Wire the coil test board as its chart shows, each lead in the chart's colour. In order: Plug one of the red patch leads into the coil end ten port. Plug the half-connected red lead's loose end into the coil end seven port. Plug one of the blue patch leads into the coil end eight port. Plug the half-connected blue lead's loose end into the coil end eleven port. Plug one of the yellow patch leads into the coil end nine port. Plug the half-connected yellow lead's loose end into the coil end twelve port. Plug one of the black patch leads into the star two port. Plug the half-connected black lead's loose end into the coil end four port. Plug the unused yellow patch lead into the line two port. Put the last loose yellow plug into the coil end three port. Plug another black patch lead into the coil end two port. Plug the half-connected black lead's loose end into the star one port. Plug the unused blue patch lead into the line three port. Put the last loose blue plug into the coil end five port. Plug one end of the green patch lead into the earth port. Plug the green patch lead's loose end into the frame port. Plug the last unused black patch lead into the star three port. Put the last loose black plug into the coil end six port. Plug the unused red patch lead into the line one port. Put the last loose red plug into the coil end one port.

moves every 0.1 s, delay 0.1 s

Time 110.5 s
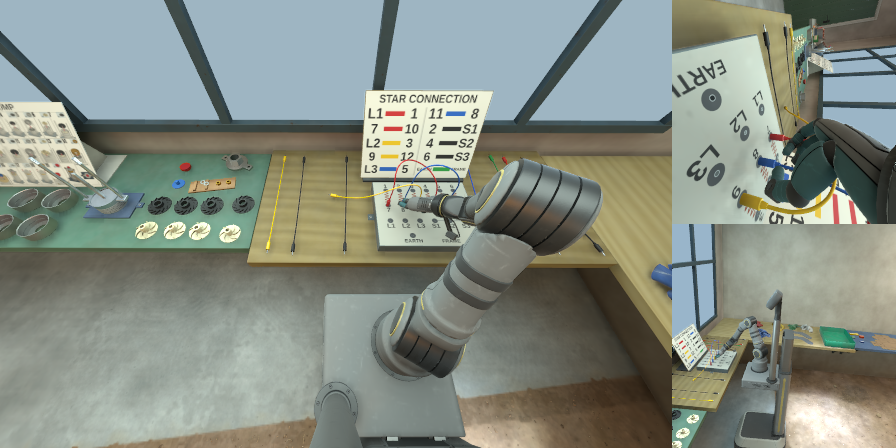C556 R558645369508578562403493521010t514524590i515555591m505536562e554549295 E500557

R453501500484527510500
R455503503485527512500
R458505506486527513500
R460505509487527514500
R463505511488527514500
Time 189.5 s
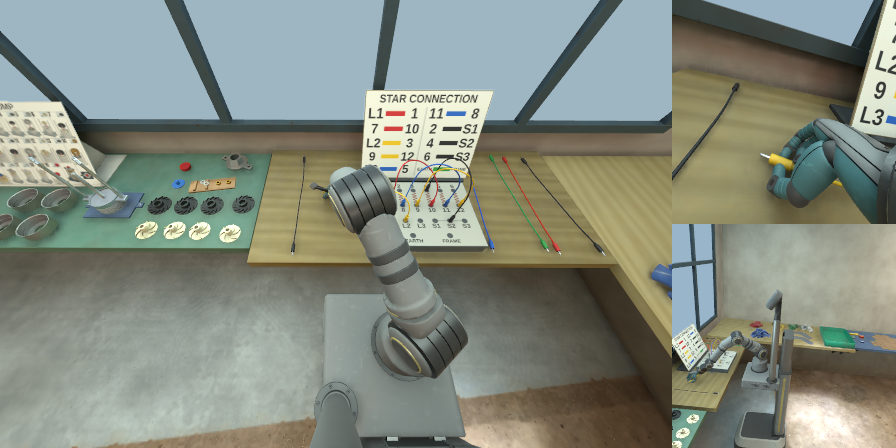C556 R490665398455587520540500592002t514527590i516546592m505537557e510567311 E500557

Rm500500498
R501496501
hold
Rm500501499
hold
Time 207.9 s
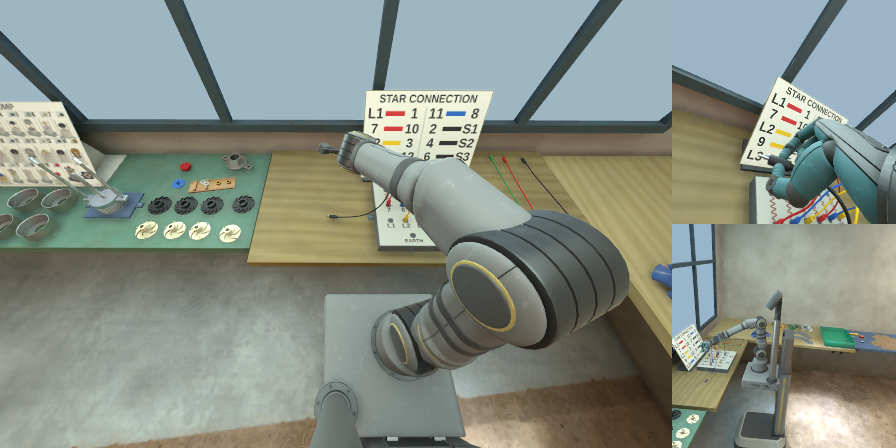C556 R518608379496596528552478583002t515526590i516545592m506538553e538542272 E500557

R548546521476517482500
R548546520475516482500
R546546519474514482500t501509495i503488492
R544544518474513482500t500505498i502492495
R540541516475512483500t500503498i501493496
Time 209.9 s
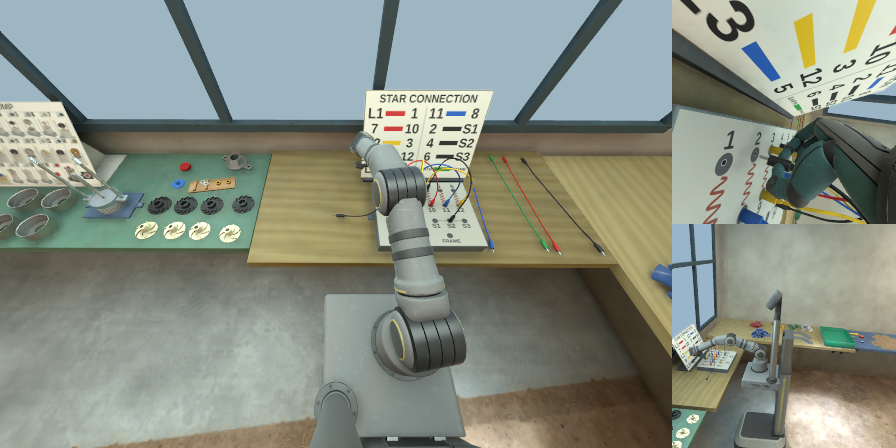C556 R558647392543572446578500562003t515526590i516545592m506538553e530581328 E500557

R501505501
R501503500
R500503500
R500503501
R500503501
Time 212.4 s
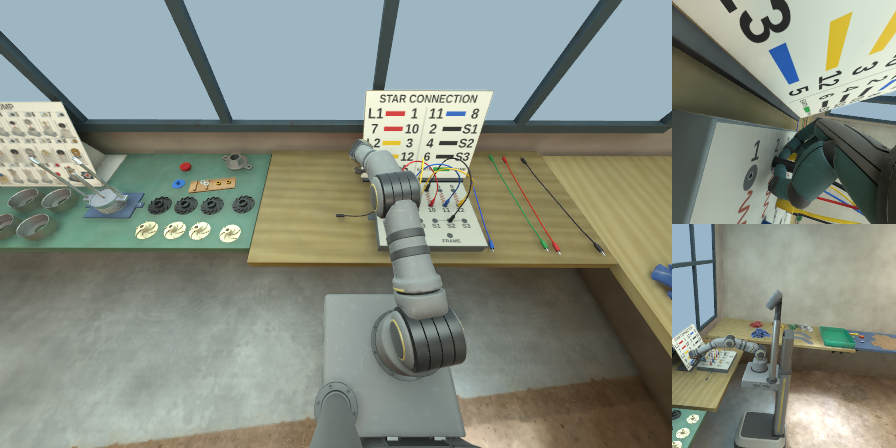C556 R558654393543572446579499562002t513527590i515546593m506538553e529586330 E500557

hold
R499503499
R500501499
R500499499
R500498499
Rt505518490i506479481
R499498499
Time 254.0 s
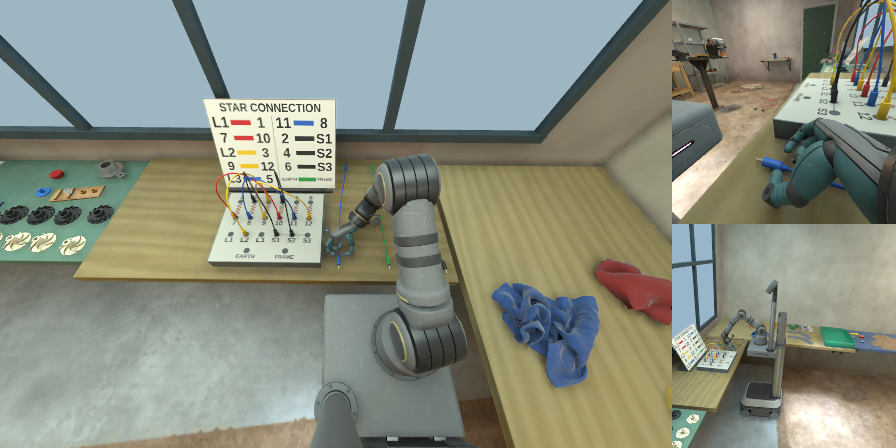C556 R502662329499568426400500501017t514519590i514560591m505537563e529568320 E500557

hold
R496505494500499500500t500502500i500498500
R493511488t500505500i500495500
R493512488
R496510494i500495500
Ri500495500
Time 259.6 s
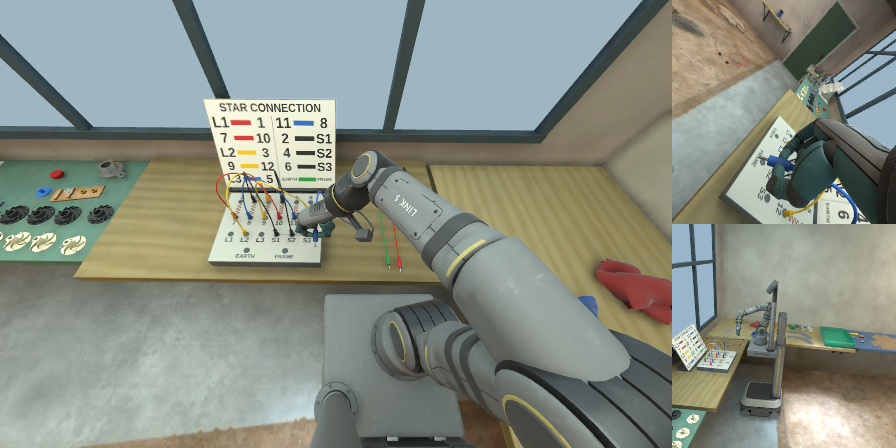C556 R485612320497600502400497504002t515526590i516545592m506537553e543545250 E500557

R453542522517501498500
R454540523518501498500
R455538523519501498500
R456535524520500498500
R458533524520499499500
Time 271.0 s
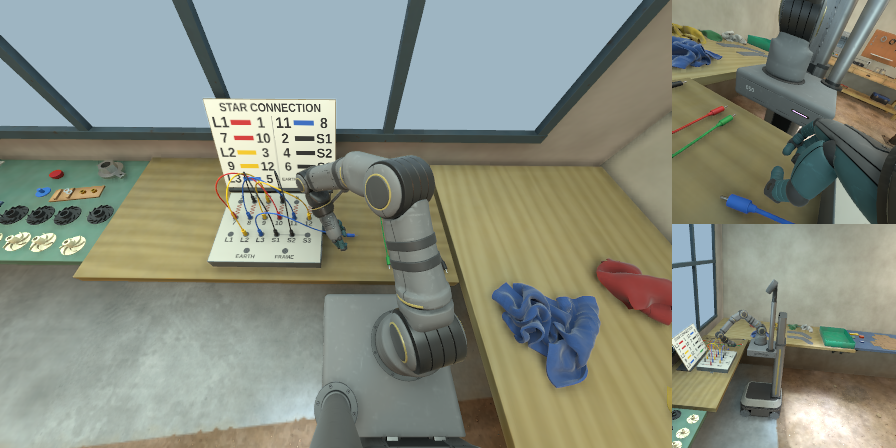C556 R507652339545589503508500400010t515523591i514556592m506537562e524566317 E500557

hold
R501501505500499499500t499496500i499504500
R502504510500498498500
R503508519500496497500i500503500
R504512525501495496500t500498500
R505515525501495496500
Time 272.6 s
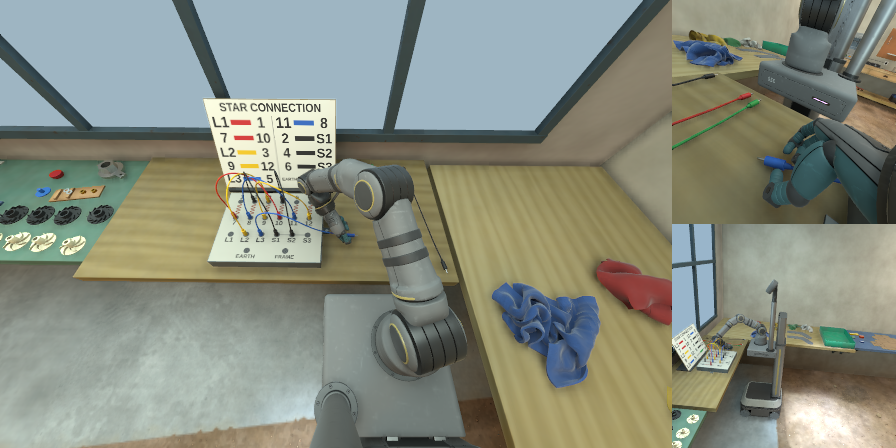C556 R511662349549587508517500401013t514521591i514557592m506537562e521576323 E500557

R502506499t501502500i501495500
Ri501495500
Rt499497500i500495500
Rt499496500i500495500
Ri500495500
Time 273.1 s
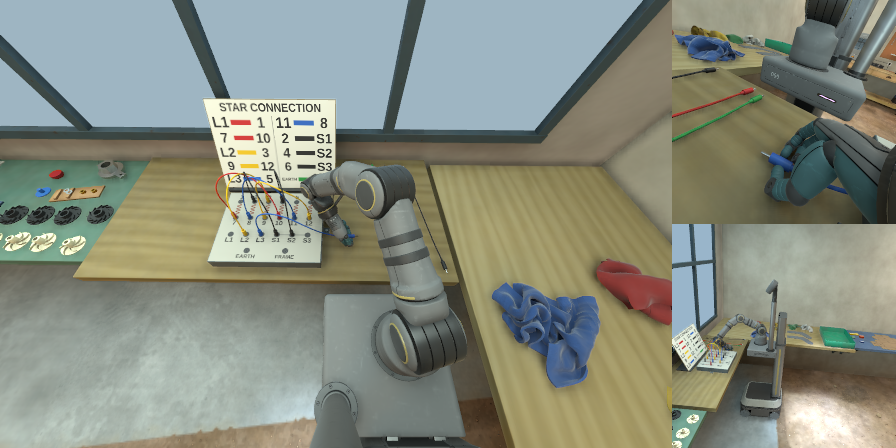C556 R512665348548587509518500402007t515524591i515550592m506537562e521577323 E500557

Ri501495500
Rt500502500i500498499
Rt500507498i501495497m500500498
Rt501511496i502492494m500500497
R501499500t501506498i501495497
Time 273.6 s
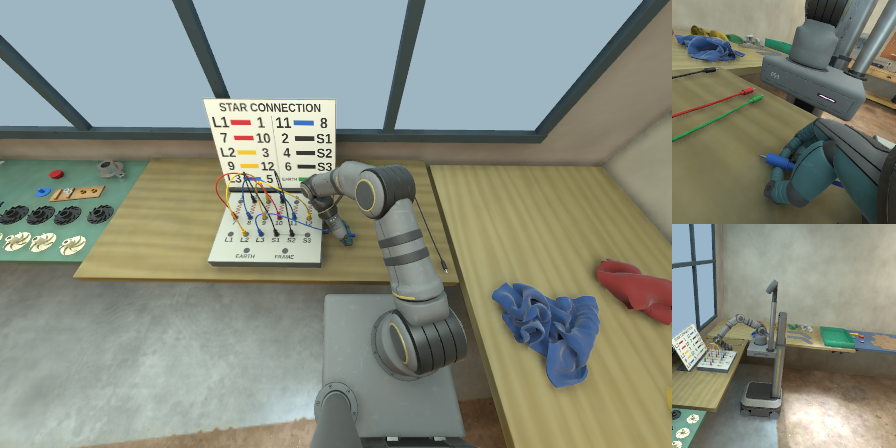C556 R512665348548587509518500402005t514523590i516544591m506537562e521577323 E500557

R501496500t501505499i501496499m500500497
R501492500t500503500i500498500m500500497
R501490500t500504500i500497500
R501489500t500505499i500496499m500500497
hold
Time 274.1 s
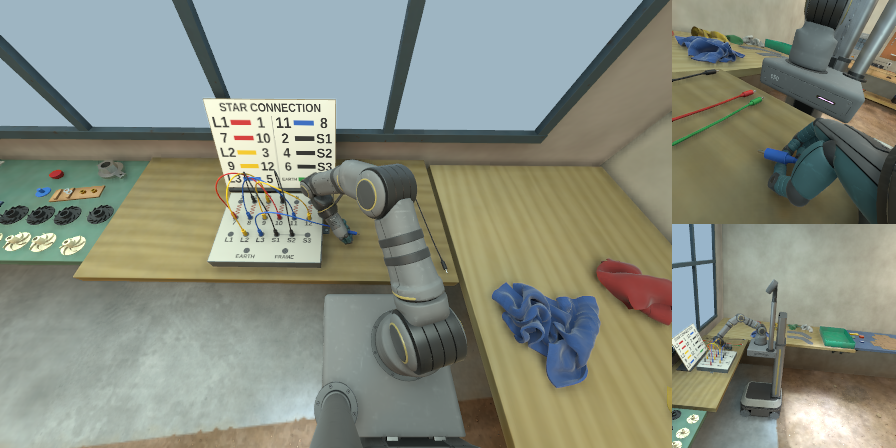C556 R512663348548587509518500402000t515530589i517539589m506537557e522575323 E500557

Ri501496498m500500498
Rt501505499m500500498
R500499500
Rt502506498i501498498m500501498
Rt501508497i501496497
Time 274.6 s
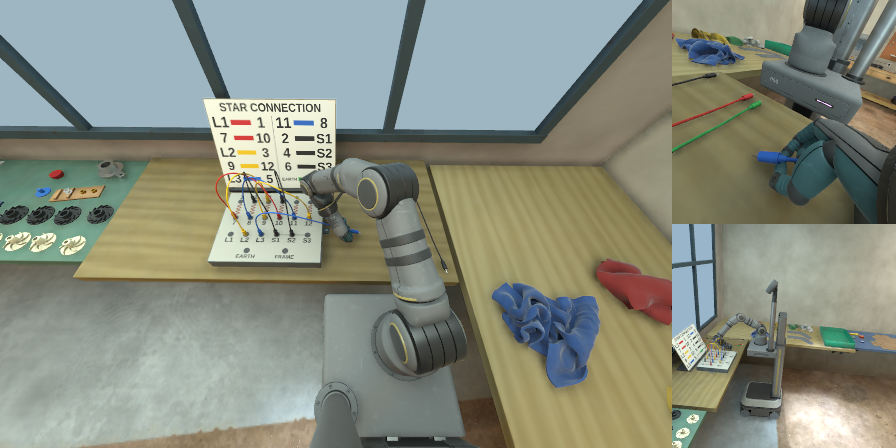C556 R512662348548587508518500402000t514531590i517539591m506537554e522574322 E500557

Rt501508496i501495496
Rt501508496
Rt501505497i500497497
R500499499t501502498i500500498m500499501
R500498498t501495501i499509500m500498503
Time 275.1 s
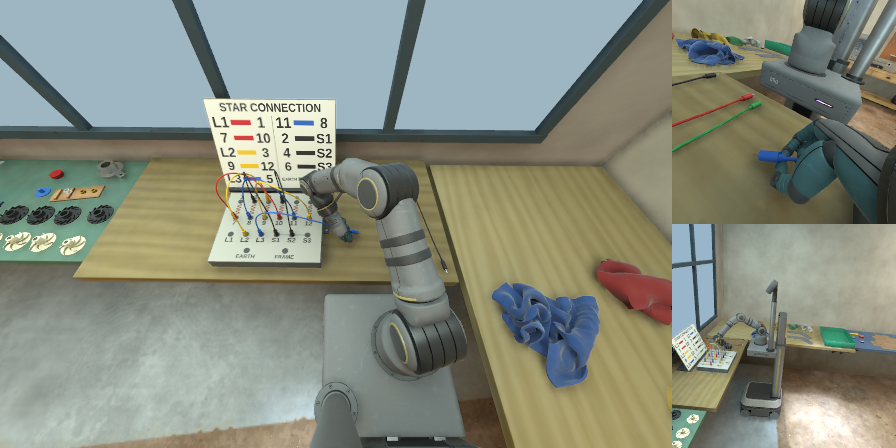C556 R512661348548587508518500402000t514532590i516540591m506538553e522574322 E500557

R498495495t500488501i498518501m500498506
R497493492t500486502i498518501
R496490490i498513501m500500505
R495489488t500495500m499501505
R494488487
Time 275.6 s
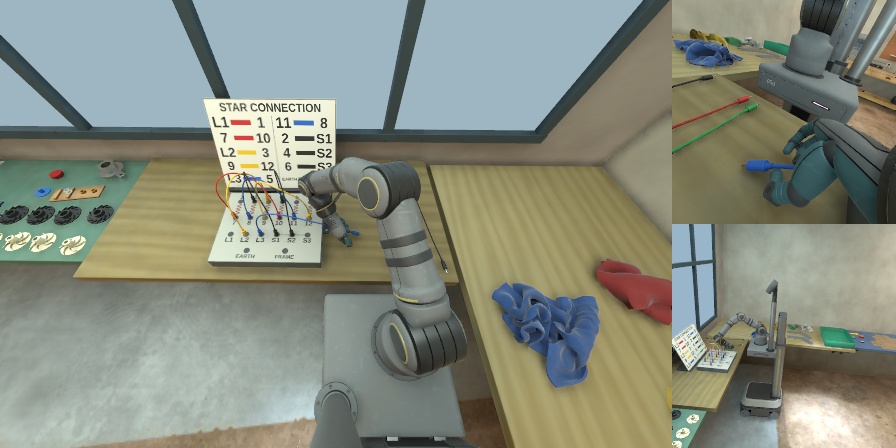C556 R511659346548587509518500402015t514520591i514559591m506536559e522572321 E500557

R494488485
R495488486
R496489488
R496491491
R497494494
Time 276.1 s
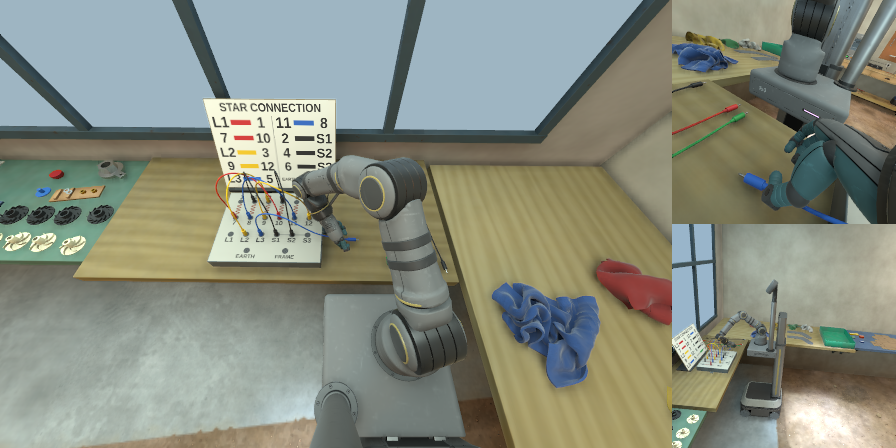C556 R508654340548587509518500402018t514518591i514561592m505537562e522567317 E500557

R499496496
hold
hold
hold
R502501504500501501500t500501500i500499500
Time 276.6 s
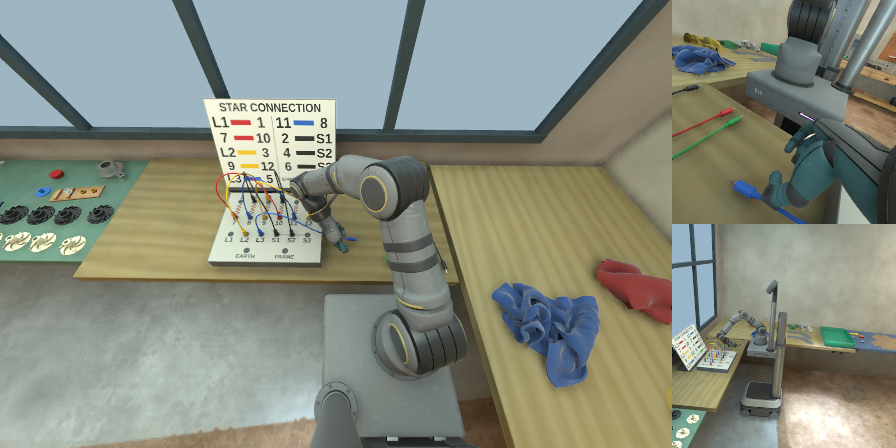C556 R507653338548587509518500402018t514518591i514561592m505537563e522566316 E500557

R504503509500503503500
R507507516499505506500
R509509521499507509500
R509512520499506508500
R508513515500505506500
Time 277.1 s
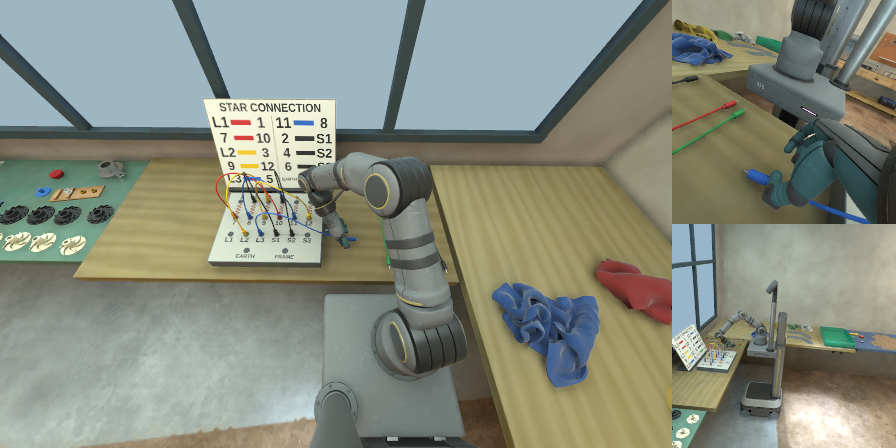C556 R509655343542591505511500401017t514519591i514560592m505537563e524568319 E500557

R506512508
R504509504500501502500
hold
hold
hold
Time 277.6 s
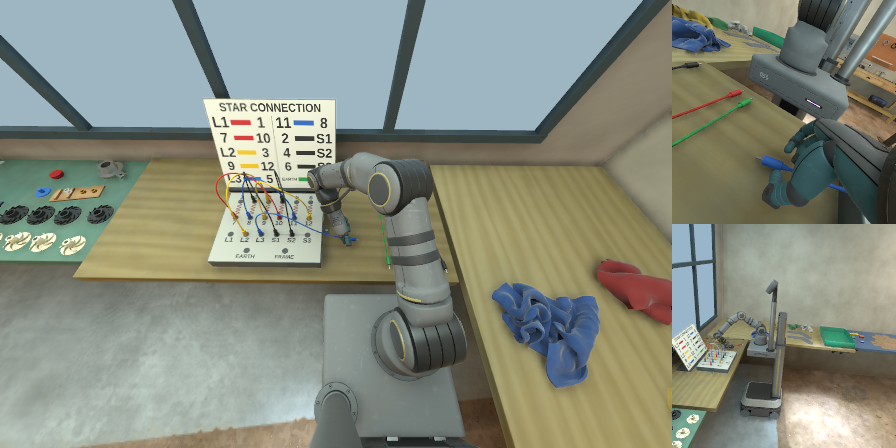C556 R511660346538592503508500400017t514519591i514560592m505537563e526571321 E500557

R504508496500499498500t500502500i500497500
R507515493500499496500t500504500i500495500
R506517493500499496500t500504500
R504512496t500503500i500495500
R501506499t501502500i501495500
Rt501502500i501495500
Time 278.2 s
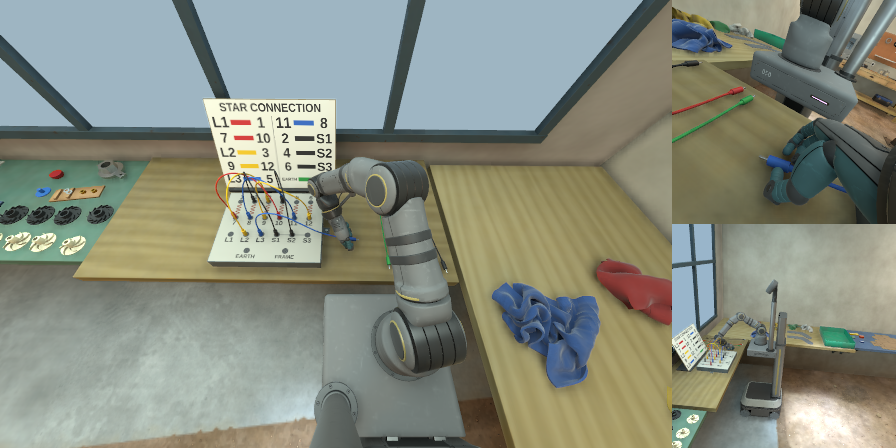C556 R512664344542591504509500400011t514523591i514556592m505537562e526573322 E500557

Rt500503500i501495500
Rt500502500i501495500
Rt499498500i500495500
Ri500495500
Ri500495499
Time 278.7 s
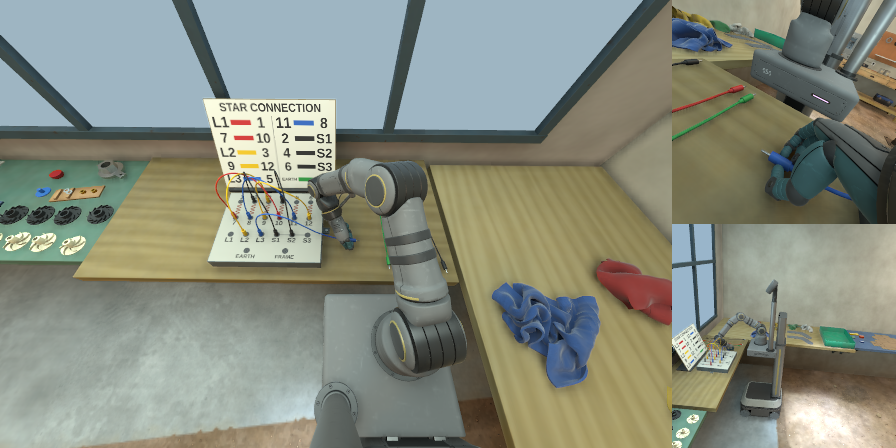C556 R512665344542591504509500400005t515525591i516548592m505537562e525573323 E500557

Rt500502499i500498499
Rt501507498i501495497m500500498
Rt501511496i502493495m500500497
Rt501511495i502491494
R501499500t501512495i501490494m500500497
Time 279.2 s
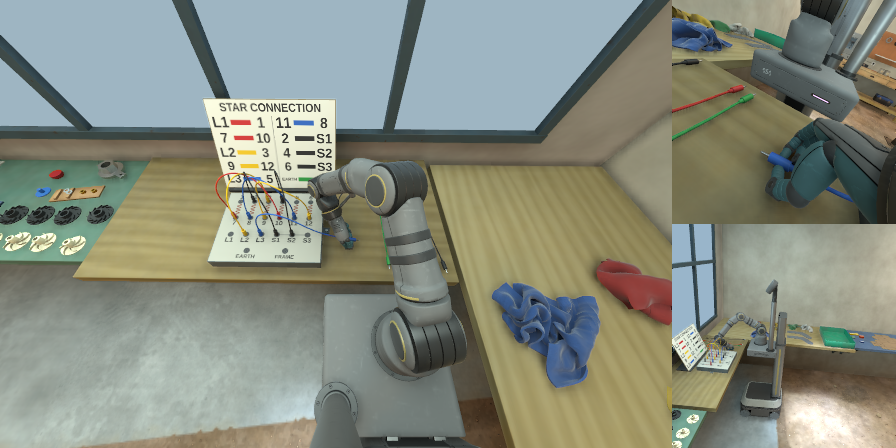C556 R512665344542591504509500400003t515525591i516545591m505537561e525573323 E500557

R501496500
R501492500i501491495m501500497
R501490500
R501489500
Rm500500498
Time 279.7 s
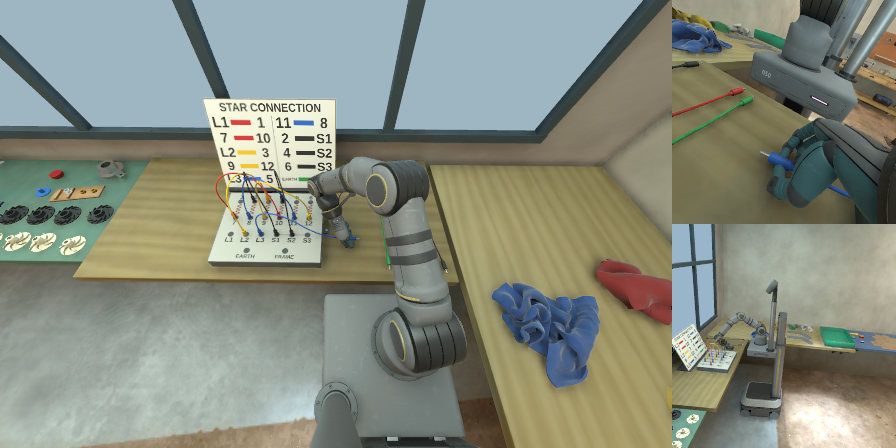C556 R512663344542591504509500400002t514526591i516544591m506537557e526572322 E500557

hold
hold
Rm500500498
hold
R500499501t503512494i502490494m500501498
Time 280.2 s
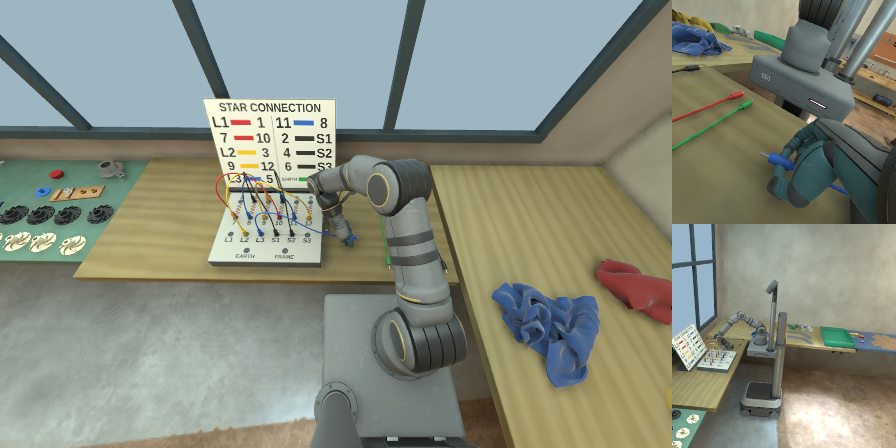C556 R512662344542591504509500400002t514526591i516544591m506537555e526571321 E500557

R501498505501499501500t503514493i502489493
R501497510502498502500
R502495522504497504500i502488493
R501493534506495507500
R499492548509493511500
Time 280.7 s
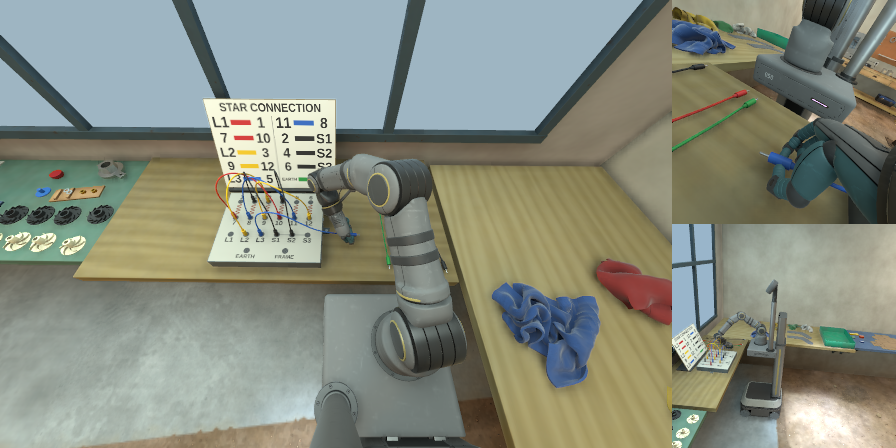C556 R512661348540592506511502401002t514527590i516544591m506538553e526571322 E500557

R496491558511492514500
R490492563512494518500
R483493564512495520500
R476493559510498523500
R470491552508501525500
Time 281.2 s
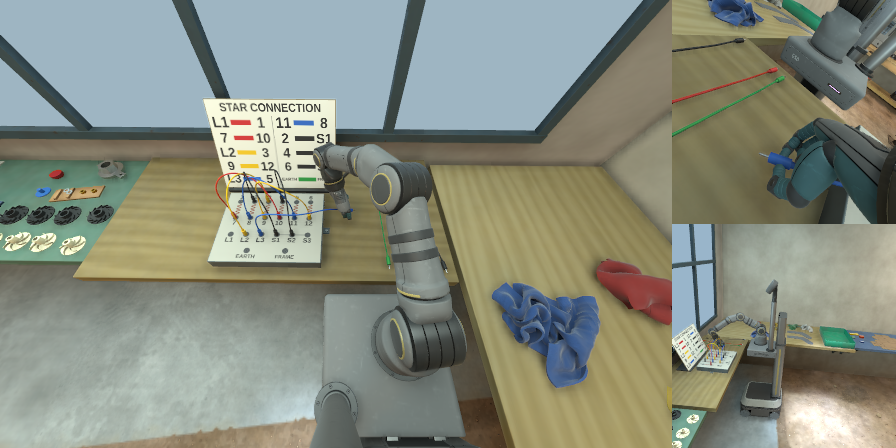C556 R508658372518596523518519404002t514527590i516544592m506538553e529576325 E500557

R465486541504505527500
R461481530500507527500
R458477516496508528500
R456476504493508528500
R454479493491509529500
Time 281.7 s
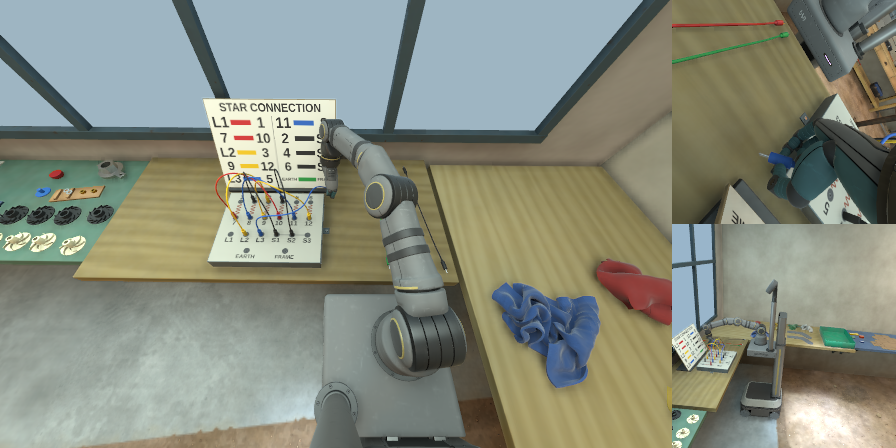C556 R491652389483595527502527404001t514527589i516545592m506538553e527590331 E500557

R454485487490509529500
R457493483490508529500
R460498481492507528500
R467502482493507524500
R475504484495506519500
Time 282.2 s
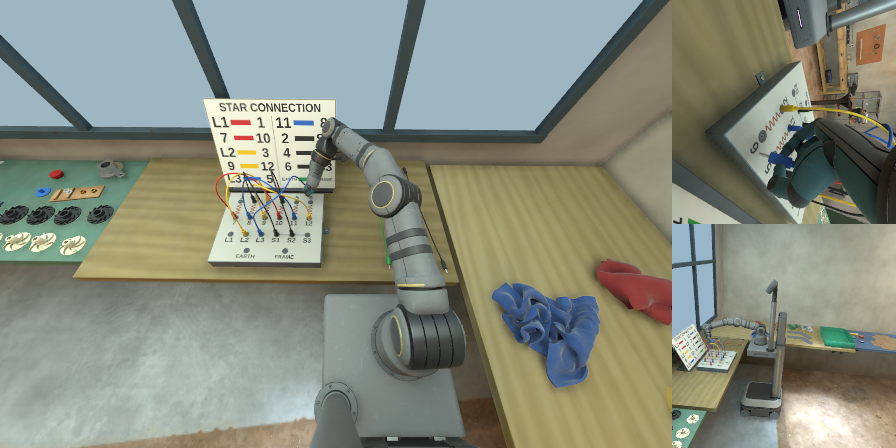C556 R471646384447583518482509402001t514527589i516545592m506538553e532591332 E500557

R484504489497504513500
R490503493499502508500t503510496i502489492
R495501496499501504500t502506498i501492495
Rt502504499i501494496
hold
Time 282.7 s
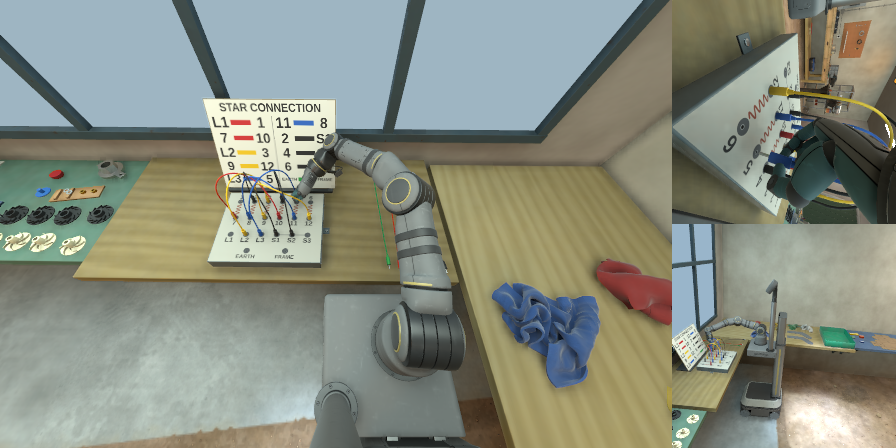C556 R462647379433572518475500403002t515527590i516545592m506538553e538591332 E500557

hold
R498501499
R495503498
R494504498
R496504499
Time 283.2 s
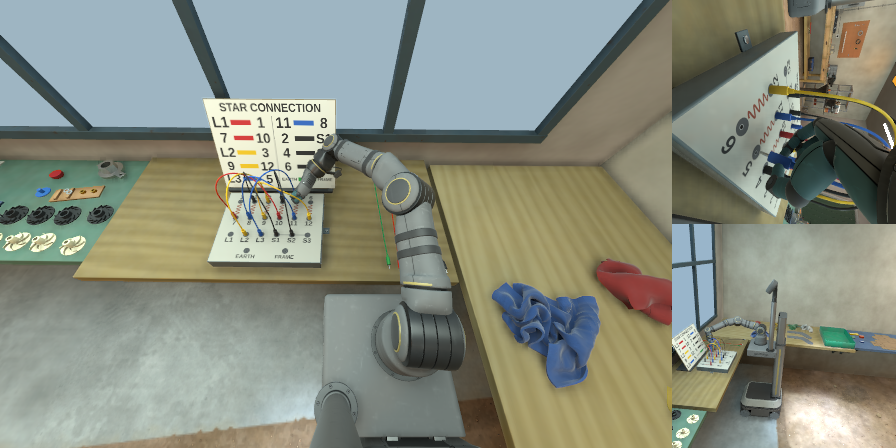C556 R461647378433572517475500403003t515526590i516545592m506538553e537591332 E500557

R498503499
R500503499
R501503499
R502504500
R503503500
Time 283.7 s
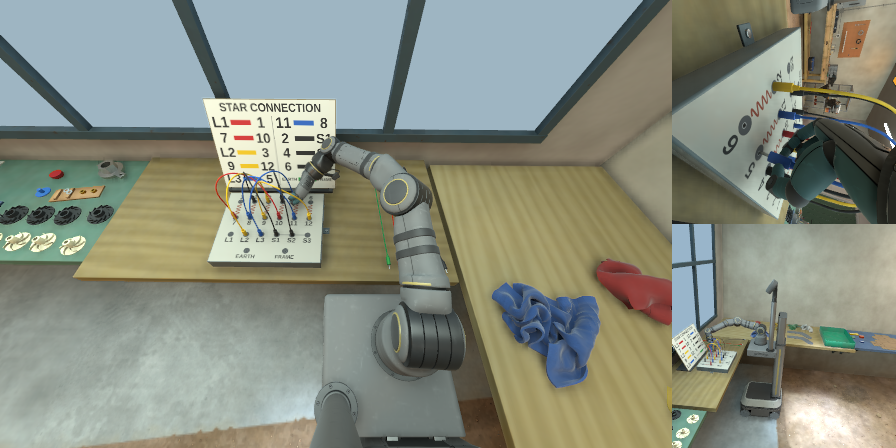C556 R460649378433572517475500403003t515526590i516545592m506538553e537592332 E500557

R504503501t500507497i501493496
R504501500
Rt501508497i501491495
Rt501510496i501490494
Rt501511495i501489493
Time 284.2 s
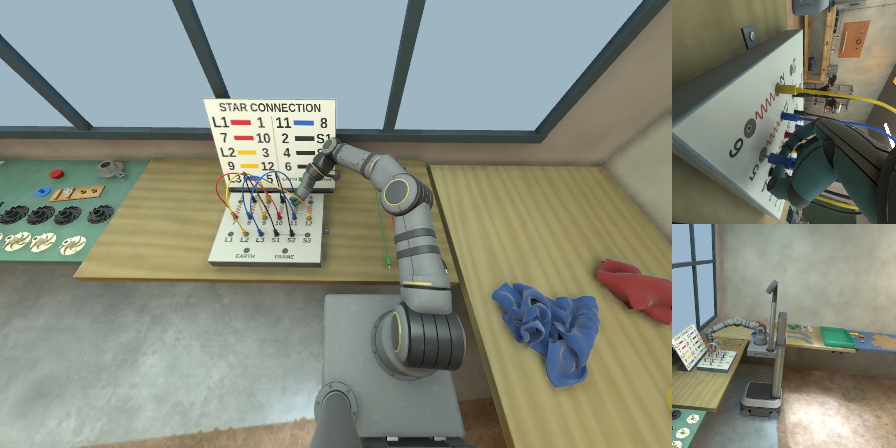C556 R461650378433572517475500403003t514526590i517545592m506538552e537592333 E500557

Rt502513494i502488492
R501501501t503516492i504485489
R502504502t503520489i504481486
R503507502i504481485
R503510501t504520488
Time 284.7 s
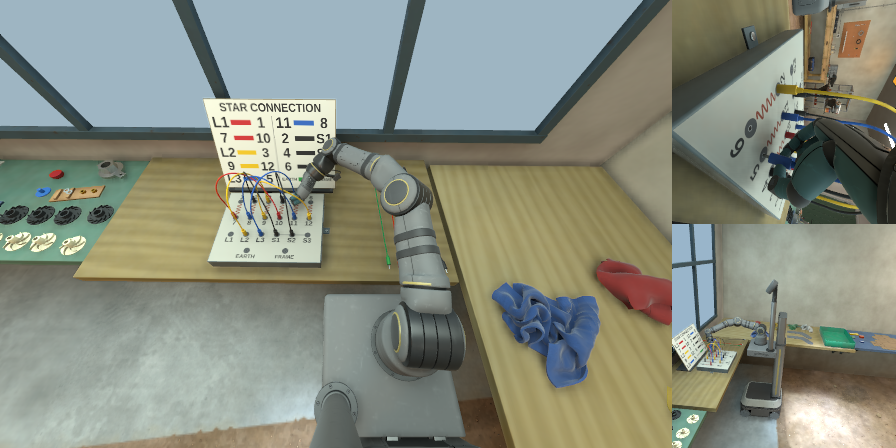C556 R461650378433572517475500403001t514527590i516544592m506538552e537593333 E500557

R502510499t504520488
R504510500
R505508502
R504506504
R502507505
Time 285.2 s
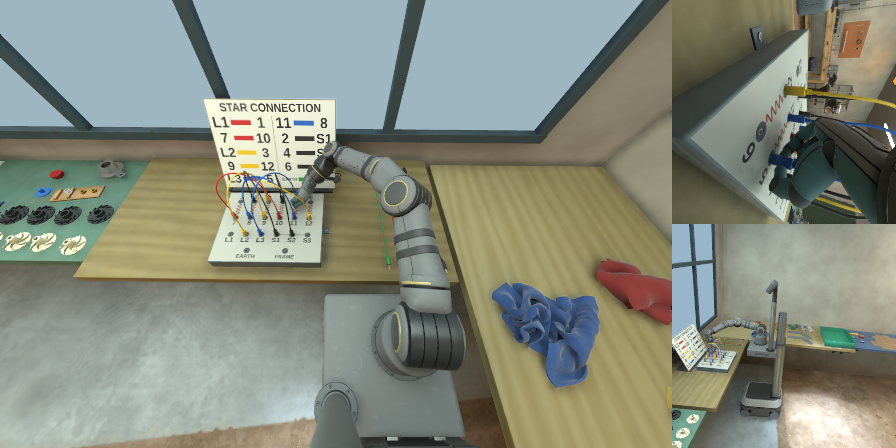C556 R461653378433572517475500403001t512528590i516545592m506539551e537594333 E500557

R500508504
R499508503
R500509502
R502510502
hold
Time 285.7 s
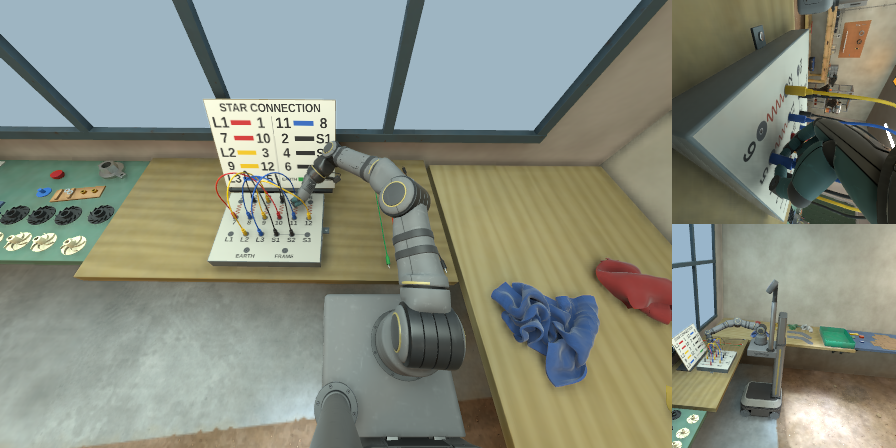C556 R461653379432572518475500403001t512528590i516545592m506539551e536595334 E500557

hold
hold
R502505502
R502501502
R502499502
R502498502
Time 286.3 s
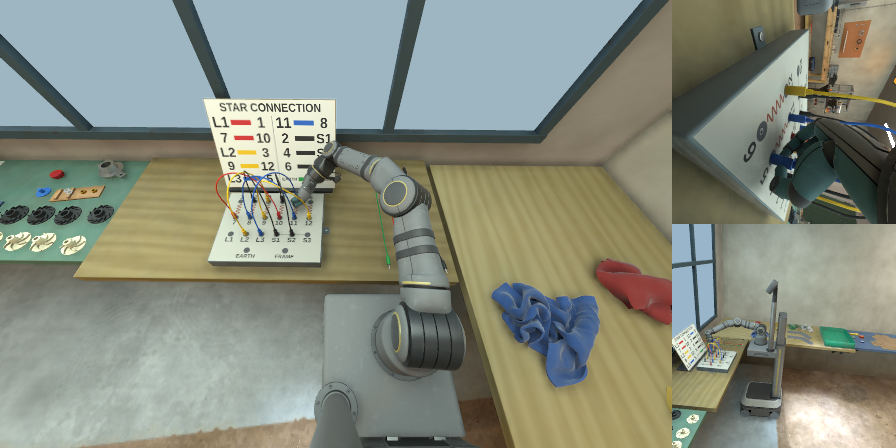C556 R461653379433572517475500403001t512528590i516545592m506539551e537594333 E500557

hold
R502499502
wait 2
Rt504518489i504483487
R503499502t502509496i501494494m500500503
R503498501t501498500i499508499m500497507
R503498501t501493501i499512499m499498509
R503498500t501492501i499512499m499499510
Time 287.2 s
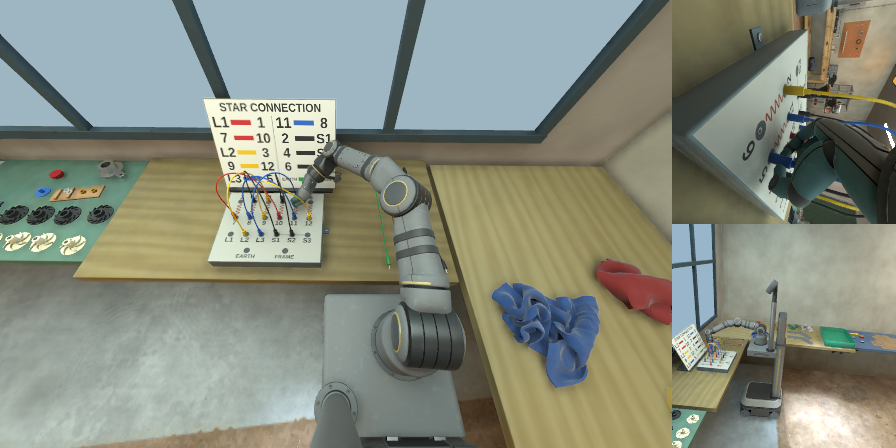C556 R462652379433572517475500403002t513528591i515547592m506538553e537594333 E500557

R502498500t500494500m499500508
R502497499t500498499i499503500m500501507
R503496499
R506493498i500499501m500501505
R510490498500501500500
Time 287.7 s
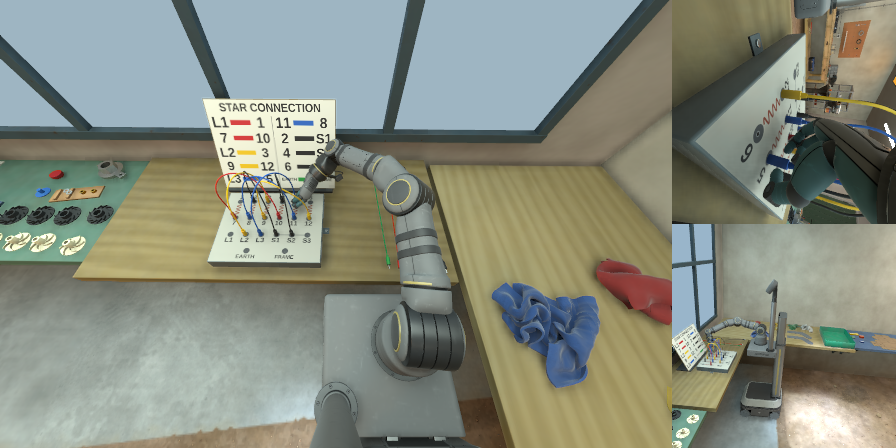C556 R463651378433572517475500403014t514521590i514559591m505537564e538592333 E500557

R515488498499503498500m500500499
R518490500498505494500
R521495503496509489500
R524500505493513485500m500500498
R527503504491517481500
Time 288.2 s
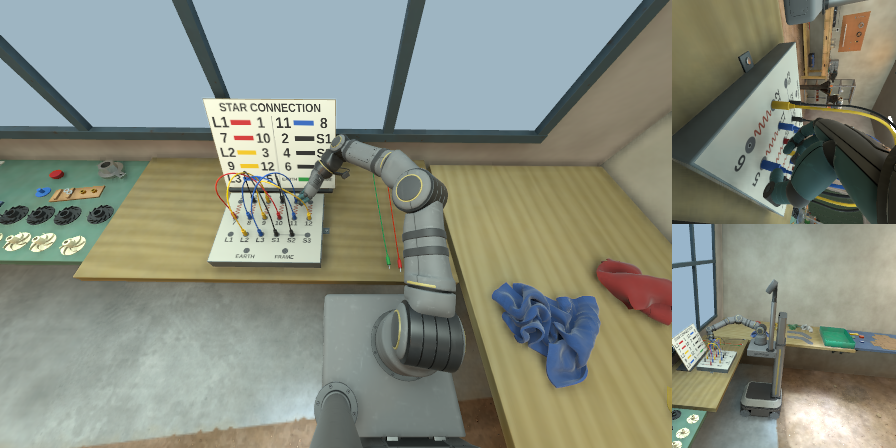C556 R469648378438576520469500405014t514521590i514558592m505537564e542587331 E500557

R529505501489519479500
R532504495487520477500
R534503490485520477500
R536501483484520478500
R537501478483520479500
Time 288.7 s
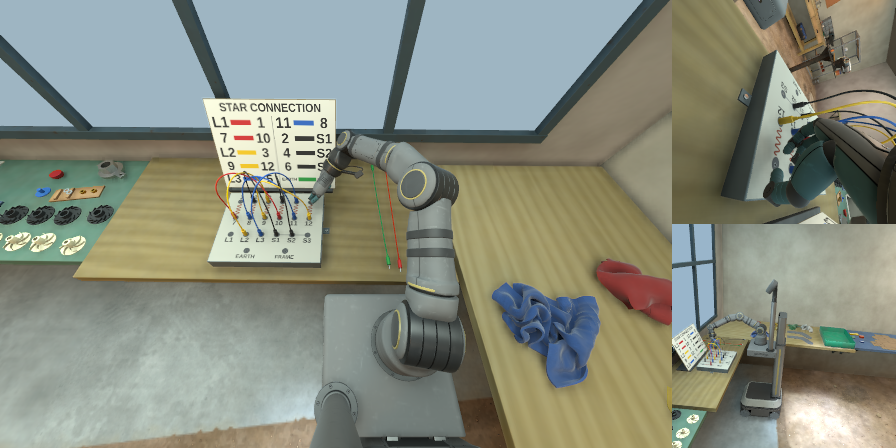C556 R483650378471594518444499417014t514521590i514558592m505537563e543579328 E500557

R539501473481521480500
R540502469480521481500
R541504466479521483500
R541506464478521485500
R539508464477521487500
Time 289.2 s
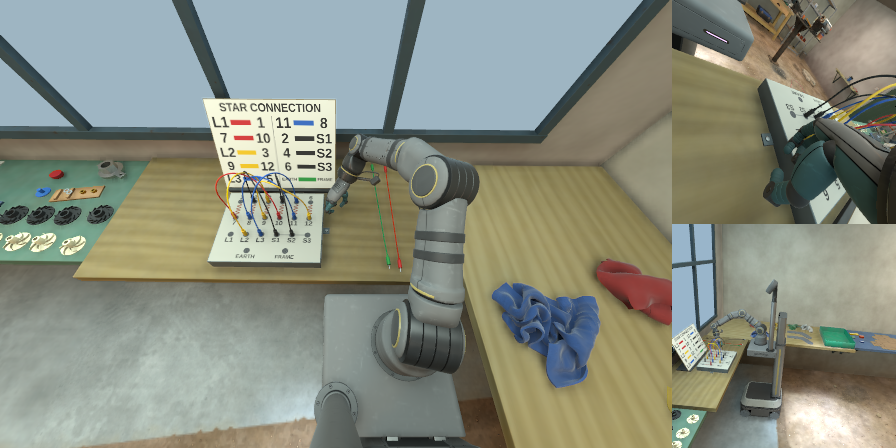C556 R501651366503600495421499439014t514521590i514558592m505537563e546570322 E500557

R538509464476521488500e508494494
R536509464475521490500
R535508465475521491500
R533506466475521493500
R532505467476519494500
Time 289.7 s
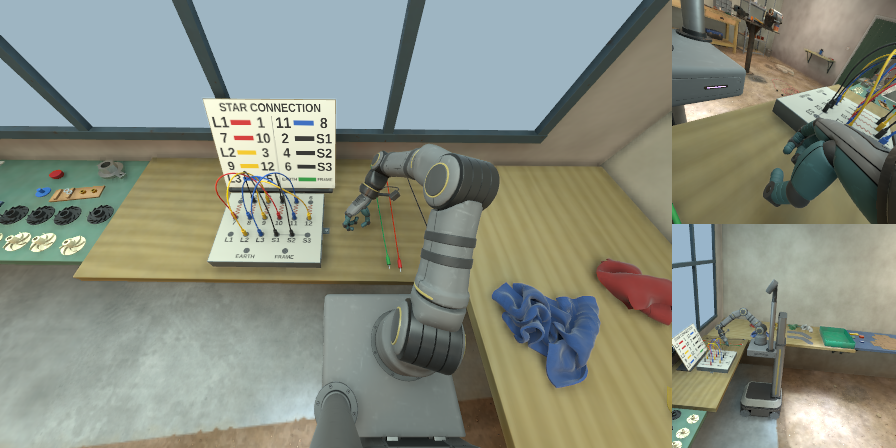C556 R518655349513589457405499468014t514521590i514558592m505537563e550567319 E500557

R528503472479516496500
R523502477482513497500
R516502485488509498500
R510502490492505499500
R505501495
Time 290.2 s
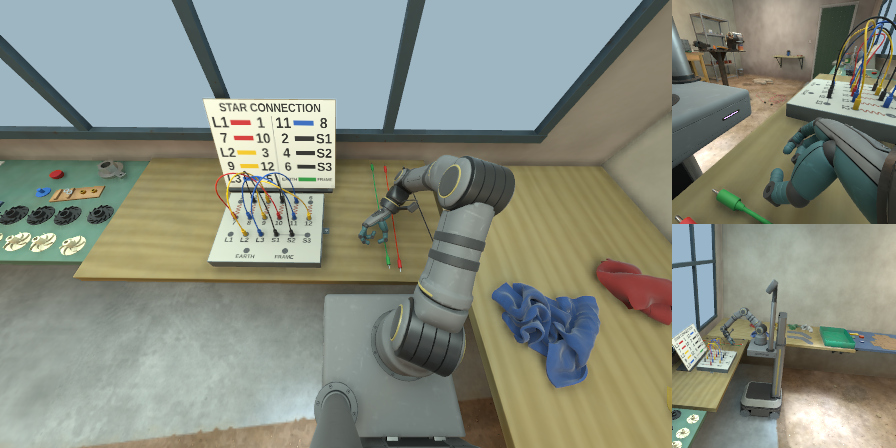C556 R529656337505572430400500492014t514521590i514558592m505537563e556569319 E500557

R502500498498501500500
hold
hold
hold
R505501499t500498500i500502499
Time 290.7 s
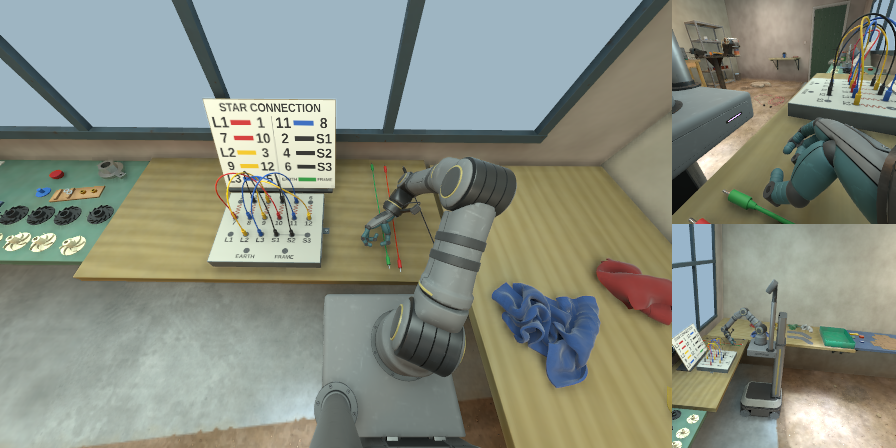C556 R530656335504569428400500494014t514521590i514558592m505537563e557569319 E500557

R510502496501500500500
R519505492i500502500
R524507489
R524510487
R520511488
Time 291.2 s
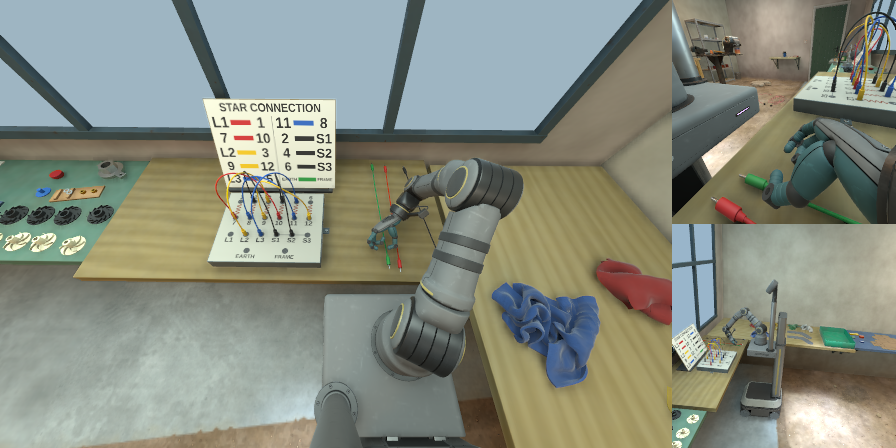C556 R537658333504570428400500495017t514519590i514560592m505537563e559569318 E500557

R513510491
R507508494
R502505497
hold
hold
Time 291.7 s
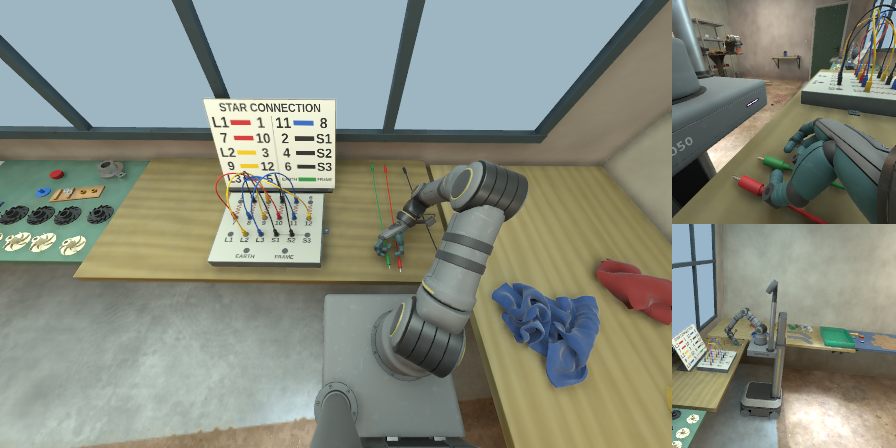C556 R541662330504570428400500495017t514519590i514560592m505537563e562570318 E500557

hold
hold
hold
hold
R499500500
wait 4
R499501498t500501500i500499500
R497503495501500500500t500505499i500494498m500500499
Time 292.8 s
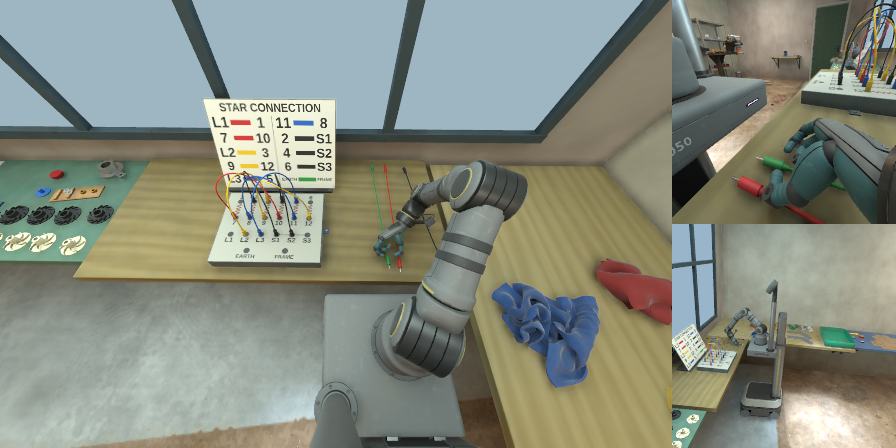C556 R541662329504570428400500494017t514519590i514560592m505537563e562570318 E500557

R495505492t500502500i500498500
R493505491502500500500t500504499i500496499
R491505493t501511497i502490496m500500498
R490505496t500499500i500499500m500500501
R492506498t501505498i501494498m500500499
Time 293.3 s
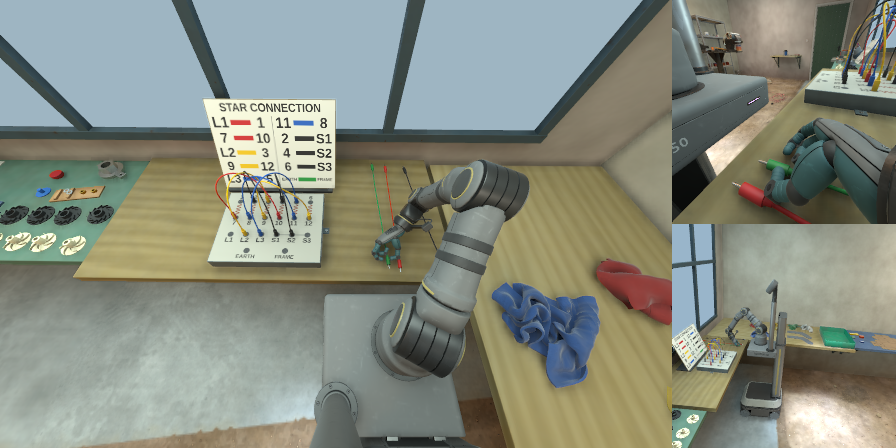C556 R539664327504571430400500494008t514525589i515554590m505537561e561569317 E500557

R496507499t500495502i499505503m500500502
Ri499504502
R500503500t499495502
Ri499505502
Rt498496502i499505502m500500501
